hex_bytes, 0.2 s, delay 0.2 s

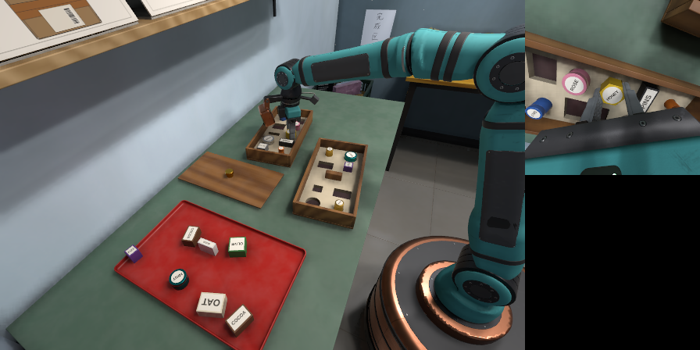R 70 547 856, 0 100 0, 15 0 -99, 35. Base. Camera 584, -5 66 75, 100 7 0

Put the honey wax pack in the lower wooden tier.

7FB7FF7F48008008008B1800800800
